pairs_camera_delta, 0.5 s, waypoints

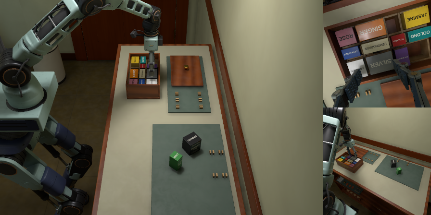R -47 -195 1540, 0 71 71, 0 -71 71, 75. Base. Camera 1077, 1 -71 -71

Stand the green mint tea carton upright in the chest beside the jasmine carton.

position x=+38 y=+113 z=-141 rotation rx=-0.1 ry=+10.1 rz=+10.0 grip=-30 | base forward=+0 left=+0 turn_left=+0.0
